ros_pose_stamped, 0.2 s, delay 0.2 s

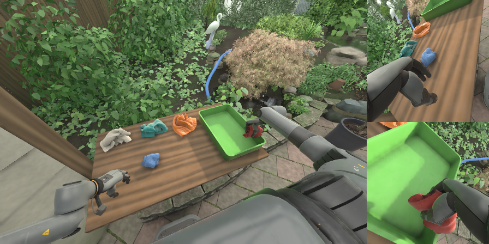R 447 -617 94, -31 0 -95, 95 0 -31, 19, tips 17 29 124, 25 64 125, 6 65 124, -14 59 121. L 374 191 125, -6 6 -100, -76 64 9, 44, tips 17 -16 123, 26 -77 125, 6 -77 125, -15 -77 121. Base. Camera 125 -27 745, 64 -23 -73, -33 -94 0
right_pose: {position: {x: 0.4467, y: -0.6167, z: 0.0937}, orientation: {x: -0.697, y: -0.699, z: 0.111, w: 0.113}}
right_gripper: {position: 0.0191}
right_thumb: {thumb_x: 0.0168, thumb_y: 0.0290, thumb_z: 0.1236}
right_index: {index_x: 0.0250, index_y: 0.0640, index_z: 0.1248}
right_middle: {middle_x: 0.0056, middle_y: 0.0652, middle_z: 0.1243}
right_ring: {ring_x: -0.0137, ring_y: 0.0593, ring_z: 0.1209}
left_pose: {position: {x: 0.3744, y: 0.1911, z: 0.1252}, orientation: {x: 0.420, y: -0.906, z: -0.042, w: 0.015}}
left_gripper: {position: 0.0443}
left_thumb: {thumb_x: 0.0171, thumb_y: -0.0164, thumb_z: 0.1235}
left_index: {index_x: 0.0263, index_y: -0.0770, index_z: 0.1248}
left_middle: {middle_x: 0.0056, middle_y: -0.0774, middle_z: 0.1248}
left_ring: {ring_x: -0.0153, ring_y: -0.0773, ring_z: 0.1212}
base: {forward: 0.0000, left: 0.0000, turn_left: 0.000}

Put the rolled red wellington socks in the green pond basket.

right_pose: {position: {x: 0.4406, y: -0.6188, z: 0.0667}, orientation: {x: -0.697, y: -0.698, z: 0.116, w: 0.115}}
right_gripper: {position: 0.0169}
right_thumb: {thumb_x: 0.0169, thumb_y: 0.0305, thumb_z: 0.1239}
right_index: {index_x: 0.0251, index_y: 0.0631, index_z: 0.1244}
right_middle: {middle_x: 0.0056, middle_y: 0.0644, middle_z: 0.1233}
right_ring: {ring_x: -0.0137, ring_y: 0.0589, ring_z: 0.1208}
left_pose: {position: {x: 0.3744, y: 0.1914, z: 0.1251}, orientation: {x: 0.420, y: -0.906, z: -0.042, w: 0.015}}
left_gripper: {position: 0.0446}
left_thumb: {thumb_x: 0.0169, thumb_y: -0.0162, thumb_z: 0.1234}
left_index: {index_x: 0.0261, index_y: -0.0763, index_z: 0.1248}
left_middle: {middle_x: 0.0056, middle_y: -0.0770, middle_z: 0.1248}
left_ring: {ring_x: -0.0152, ring_y: -0.0772, ring_z: 0.1212}
